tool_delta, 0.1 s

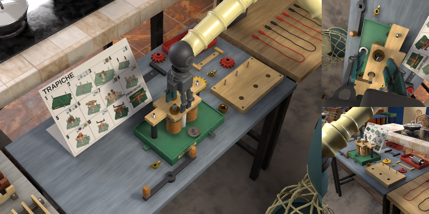R 65 1219 1094, -1 100 0, -71 -1 71, 60. Base. Camera 1407, 0 75 66, 100 0 0

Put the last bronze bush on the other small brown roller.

R467474485500500500500
